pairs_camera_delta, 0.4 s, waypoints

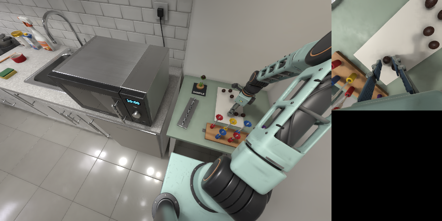R 447 1 792, 0 54 84, 68 -62 39, 37. Camera 722, 0 -53 -85

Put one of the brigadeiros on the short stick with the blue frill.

position x=+0 y=+9 z=+14 rotation rx=+0.1 ry=+0.1 rz=+0.0
